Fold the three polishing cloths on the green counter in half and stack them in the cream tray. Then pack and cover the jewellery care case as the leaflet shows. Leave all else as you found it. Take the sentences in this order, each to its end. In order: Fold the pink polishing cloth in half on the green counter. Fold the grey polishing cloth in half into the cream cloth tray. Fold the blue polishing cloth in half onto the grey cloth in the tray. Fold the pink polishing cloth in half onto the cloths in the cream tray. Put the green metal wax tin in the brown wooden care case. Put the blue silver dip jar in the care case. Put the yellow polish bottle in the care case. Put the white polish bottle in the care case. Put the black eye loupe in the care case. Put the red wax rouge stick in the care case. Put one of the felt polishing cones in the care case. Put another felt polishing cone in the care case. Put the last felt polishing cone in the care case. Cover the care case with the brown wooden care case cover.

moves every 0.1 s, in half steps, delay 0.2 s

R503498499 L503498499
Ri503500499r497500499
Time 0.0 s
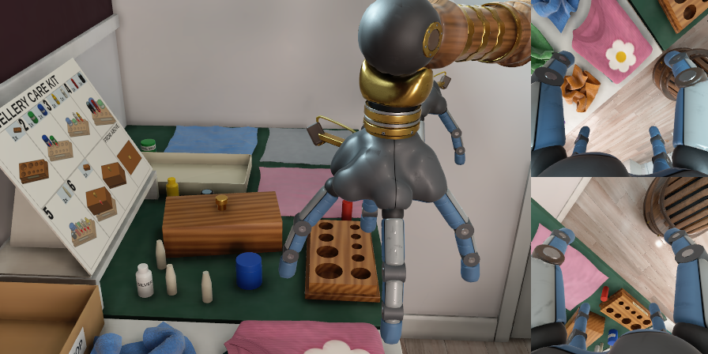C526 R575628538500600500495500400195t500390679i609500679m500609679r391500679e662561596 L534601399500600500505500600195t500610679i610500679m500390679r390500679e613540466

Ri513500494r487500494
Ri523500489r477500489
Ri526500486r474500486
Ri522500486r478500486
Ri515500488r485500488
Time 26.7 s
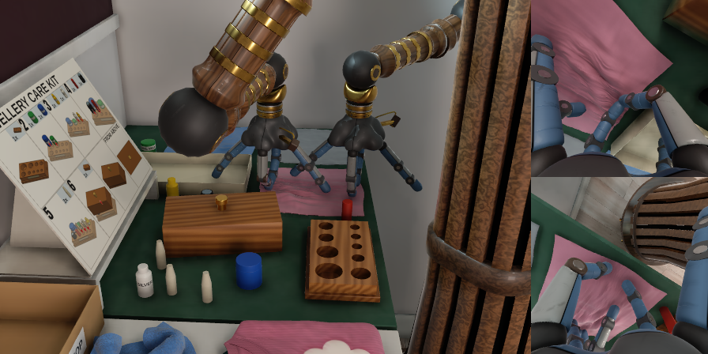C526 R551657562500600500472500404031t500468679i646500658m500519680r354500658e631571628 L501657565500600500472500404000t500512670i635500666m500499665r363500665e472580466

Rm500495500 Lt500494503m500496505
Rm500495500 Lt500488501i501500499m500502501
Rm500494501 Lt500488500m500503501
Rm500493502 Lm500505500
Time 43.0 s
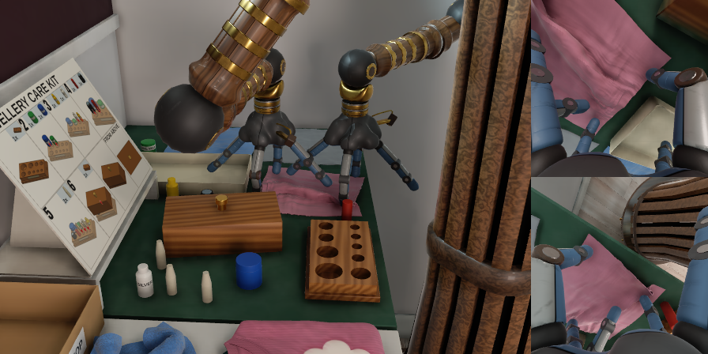C526 R549655560500600500470500404130t500425679i646500658m500575679r354500658e627572626 L500655566500600500470500405129t500574679i646500657m500425679r356500659e470578467

R502500496
R501500498500502500500 L501498498500502500500
R501498498
R501498498
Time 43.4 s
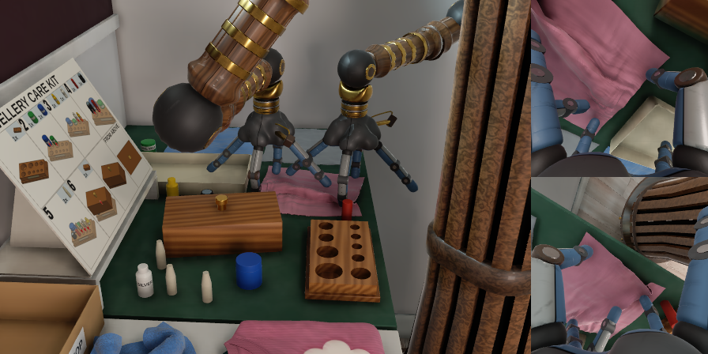C526 R548655560500600500469500405130t500425679i646500658m500575679r354500658e627573626 L499655566500600500469500405129t500574679i646500657m500425679r356500659e469578466

hold
hold
hold
R503502499 L503502499
R503504499 L503504499
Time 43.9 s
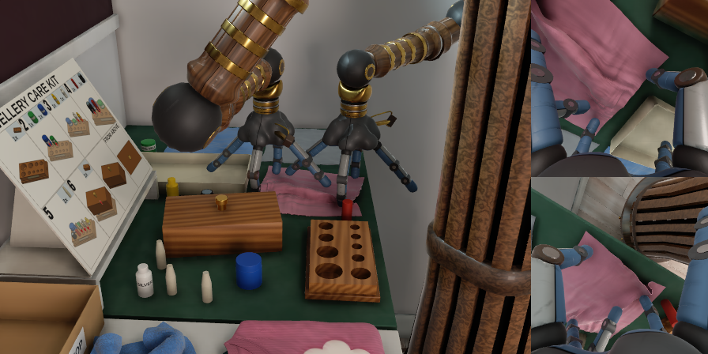C526 R548655560500600500468500405130t500425679i646500658m500575679r354500658e627573626 L499655566500600500468500405129t500574679i646500657m500425679r356500659e469578466

R503504499 L503506499
R502504501 L503506499
R502504501 L503506499
R503504499 L503504499
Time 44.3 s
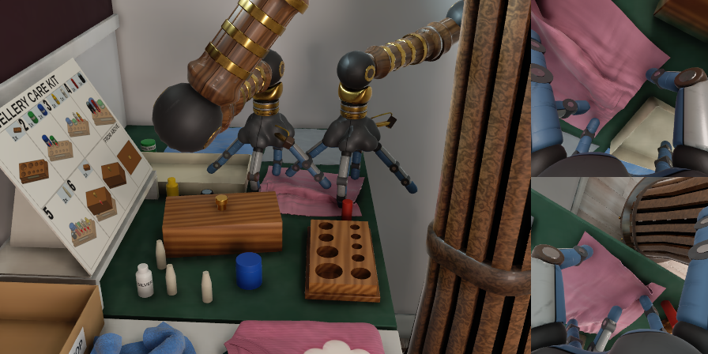C526 R548656559500600500468500405130t500425679i646500658m500575679r354500658e627573625 L499656566500600500468500405129t500574679i646500657m500425679r356500659e469578466

R503504499 L503504499
R503504499
L503504499
Rm501499500
R502504501
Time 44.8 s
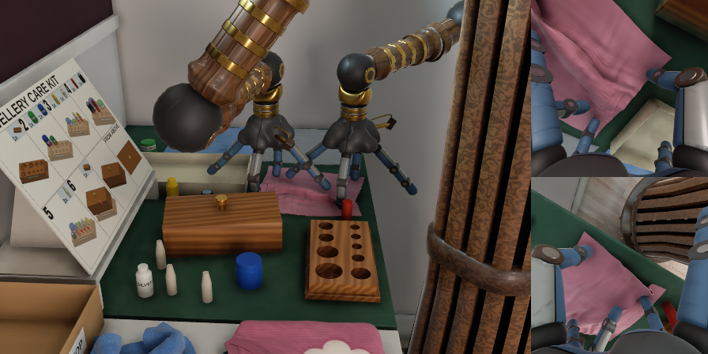C526 R548657559500600500468500405130t500425679i646500658m500575678r354500658e627573625 L499657566500600500468500405129t500575679i646500657m500426679r356500659e470578466

hold
hold
R503502499m501499501
Lm501499501
hold
hold
R503504499t500501500
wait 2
Rt500505500m501495500 Lt500495500m500505500r498500498
Rt500511500m500489500 Lt500489500m500510500
Rt500512500m500488500 Lt500488500m500512500
Rt500499500m500488500 Lt500499500m500501500
Rt500496500m500488500 Lt500488498i498500502m500520498r499500499
R502502501m500488500 Lt500475494i495500505m500539491r502500502
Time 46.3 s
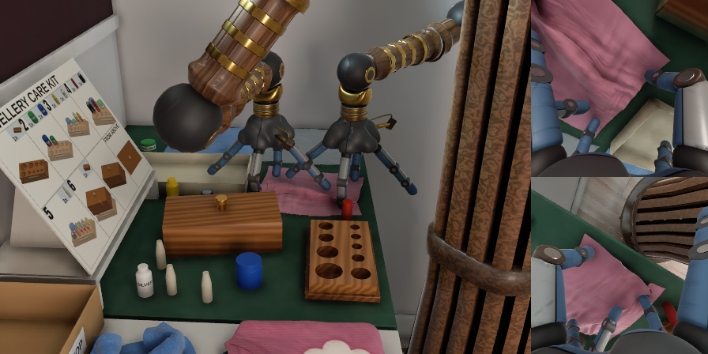C526 R548657559500600500468500405122t500430679i646500658m500571679r354500658e627573625 L499657566500600500468500405122t500570679i646500657m500427679r357500660e470578466

Rm500488500 Lt500463490i491500507m500554483r506500505
R503504504t500506500m500494499 Lt500466489i491500507m500547482r508500506
Rt500522497i495500504m500475494r505500504 L503500499t500509505i505500496m500484507r495500496
Rt500535492i493500506m500458485r507500506 L503500499m500467514r494500495
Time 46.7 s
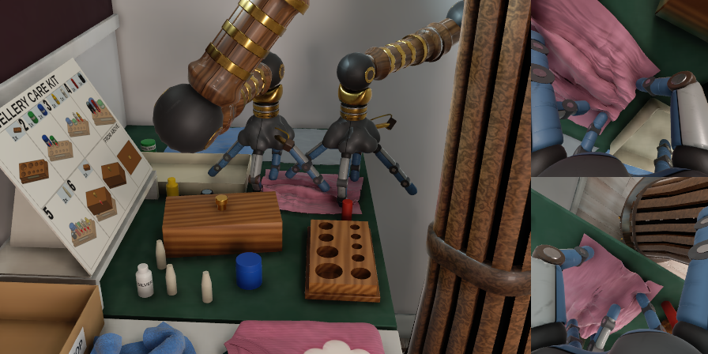C526 R548657559500600499468499405116t500427679i646500658m500563679r354500658e627573625 L499658566500600500468500405064t500546674i641500662m500461672r360500663e470578466

R502498496t500540489i492500506m500454481r508500506 L503498499m500466513
Rt500531489i492500506m500464483r508500506 Lm500486503r495500496
Rt500521494i492500506m500479492r508500506 Lt500507501m500490502r495500496
R502500501t500513497i492500505m500488499r508500505 Lt500506500m500491502r495500496
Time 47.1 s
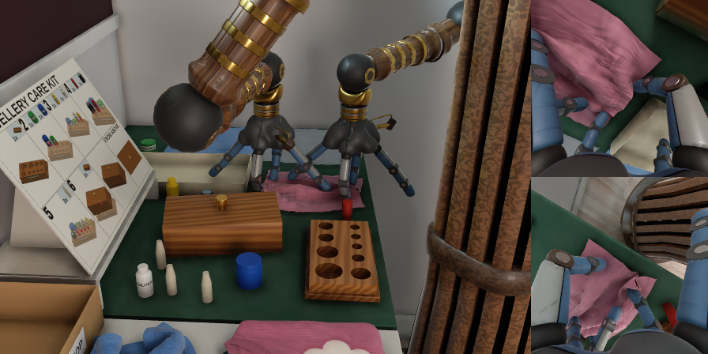C526 R548657560500600500468500405045t500460672i640500663m500525667r360500663e627573625 L499657566500600500468500405077t500549678i645500659m500452677r360500663e470578467

Rt500509499i492500505m500493501r508500505 Lt500508499
Rt500507500i492500505m500493501r508500505 Lm500491502
Rt500505503i492500505m500495503r508500505 Lt500501500
Rt500502505i491500505m500500506r509500505 Lt500498501m500490502
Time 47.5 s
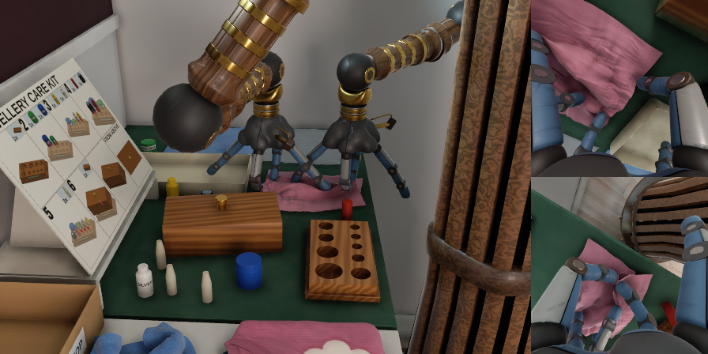C526 R548657560500600500468500405002t500482666i630500670m500504661r370500669e627573625 L499657566500600500468500405087t500556678i645500659m500448678r355500659e470578466

Rt500502504i491500504m500501506r509500504 Lt500497501
Rt500502503i493500503m500502506r507500503 Lm500489503
Rt500502503i495500502m500502506r505500502 Lt500498501
Rt500502502 Lt500498501
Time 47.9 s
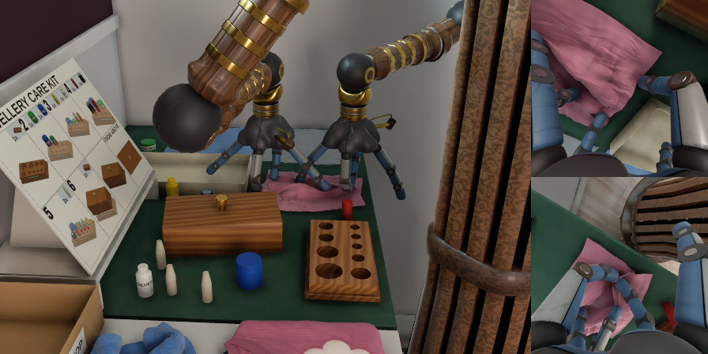C526 R548657560500600500468500405000t500484673i620500675m500504668r380500675e627573625 L499657565500600500468500405090t500557678i645500659m500447678r354500658e470578466

Rt500503501m500498502 Lt500498500m500490502
Rt500503501i501500500m500498502r499500500 Lt500498500m500490502
Rt500502501i505500498m500499502r496500498 Lm500490502
Rt500500501i508500496m500500501r492500496 Lt500498500
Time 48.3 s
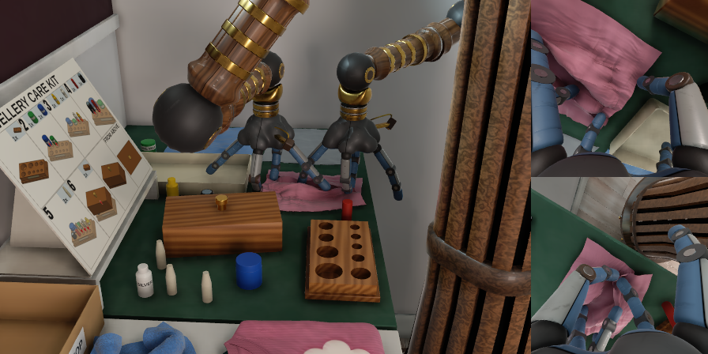C526 R548657560500600500468500405001t500486676i615500677m500506674r385500677e627573625 L499657565500600500468500405090t500556679i645500659m500446679r354500658e470578466

Ri511500495m500501501r489500494 Lm500489502
Ri511500494r488500494
Ri511500494m500502501r489500494 Lt500498499
Ri509500494r491500494
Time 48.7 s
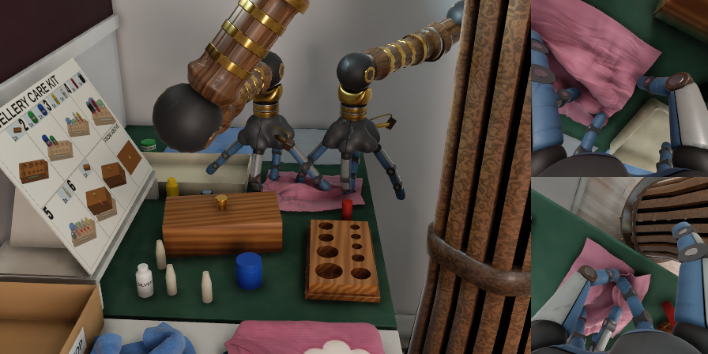C526 R548657560500600500468500405001t500486678i623500674m500506676r378500674e627573625 L499657565500600500468500405089t500555679i645500659m500446679r354500658e470578466

Rt500499501i508500494m500502502r493500495 Lt500498499
Ri506500495m500503502r493500495 Lm500488503
Ri505500496
Ri504500497m501502501r496500497
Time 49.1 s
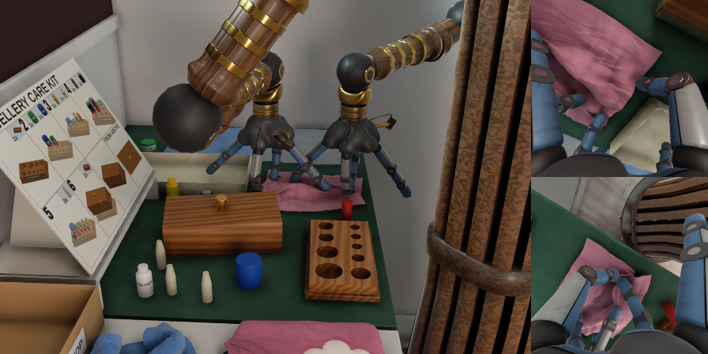C526 R548657560500600500468500405002t500485678i635500667m499507676r366500666e627573625 L499657565500600500468500405087t500553678i645500659m500446678r354500658e470578466

Ri503500498r497500498 Lt500501500m500487502
Ri502500498r497500498
Ri502500499
Rr498500498 Lt500502501m500487502
hold
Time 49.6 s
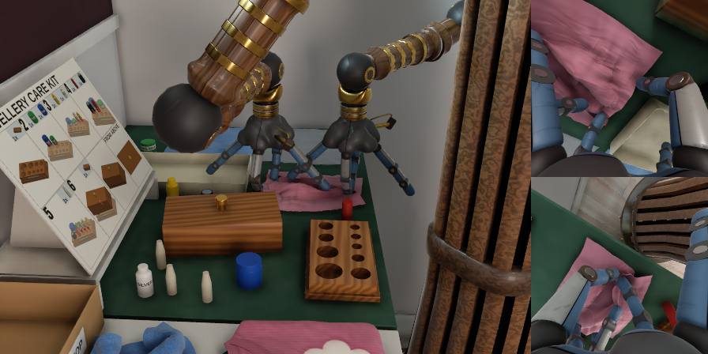C526 R548657560500600500468500405002t500485679i641500662m500507677r358500661e627573625 L499657565500600501468501405088t500554678i645500659m500446679r354500658e470578466

hold
Ri500500499
Rt500502499i501500499m500499500
Rt500508496i498500502m500491495r498500498
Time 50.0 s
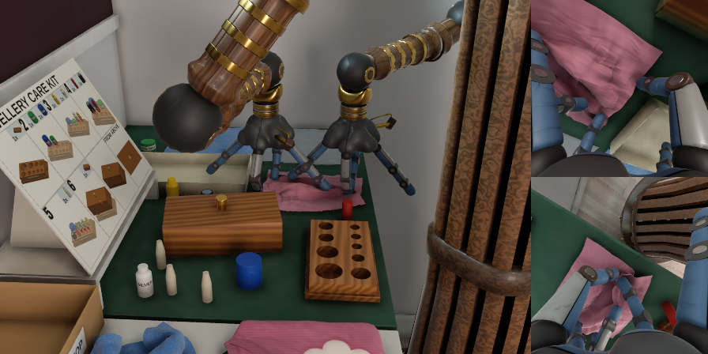C526 R548657560500600500468500405002t500485678i642500661m500507677r359500662e627573625 L499657566500600500468500405090t500554679i645500659m500444679r354500658e470578466

Rt500515491i493500505m500481487r501500501 Lm500490502
Rt500518488m501476482r505500504 Lt500503500
Rt500518488i492500506r506500505
Ri492500505r507500505 Lt500503501m500491503
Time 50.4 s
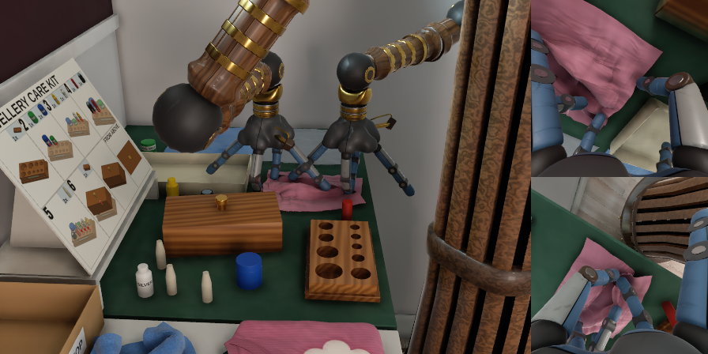C526 R548657560500600500468500405000t500487678i638500664m499506676r361500664e627573625 L499657566500600500468500405090t500554679i645500659m500444679r354500658e470578466

Ri492500505r506500504 Lm500491502
Ri492500505 Lt500501501
Ri492500505
Ri491500505r498500498 Lm500492502
